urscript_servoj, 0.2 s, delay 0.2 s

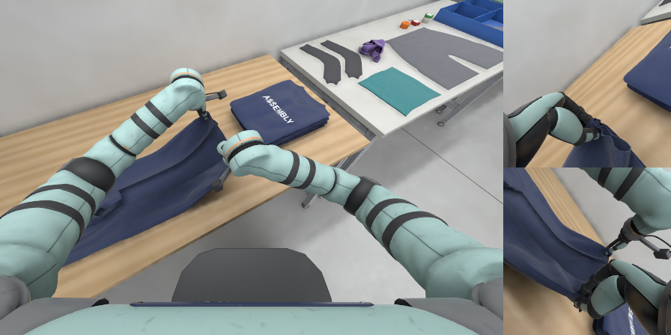R joints 51 14 -53 114 55 -115 80, 410 64 922, 9 -6 -99, 83 55 4, 0, tips 12 25 104, 17 36 103, 3 35 103. L joints 55 33 -38 89 57 -108 107, 607 165 923, 5 -11 -99, -89 -45 0, 0, tips 12 -27 105, 17 -40 105, 3 -40 107. Torso joints 264. Base. Head 0 53. Camera 120 1 1375, 52 0 -86, 0 -100 0
servoj([0.8859, 0.2438, -0.9337, 1.9845, 0.9631, -2.0084, 1.4003]) # right
rq_move(255) # right
set_thumb([0.012, 0.025, 0.104]) # right
set_index([0.017, 0.036, 0.103]) # right
set_middle([0.003, 0.035, 0.103]) # right
servoj([0.9564, 0.5702, -0.6553, 1.5451, 0.9876, -1.8786, 1.8714]) # left
rq_move(254) # left
set_thumb([0.012, -0.027, 0.105]) # left
set_index([0.017, -0.040, 0.105]) # left
set_middle([0.003, -0.040, 0.107]) # left
set_torso([0.264])
set_base([0.000, 0.000, 0.0000])
set_head([0.0004, 0.9197])

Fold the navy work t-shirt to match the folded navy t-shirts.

servoj([1.0541, 0.2013, -0.9508, 1.9622, 1.1721, -2.1765, 1.5453]) # right
set_thumb([0.016, 0.054, 0.091]) # right
set_index([0.014, 0.020, 0.093]) # right
set_middle([0.004, 0.028, 0.100]) # right
servoj([0.9428, 0.6572, -0.5918, 1.6714, 1.0822, -1.9309, 1.9039]) # left
rq_move(255) # left
set_thumb([0.017, -0.062, 0.088]) # left
set_index([0.015, -0.020, 0.094]) # left
set_middle([0.005, -0.027, 0.099]) # left
set_base([0.000, 0.000, 0.0001])
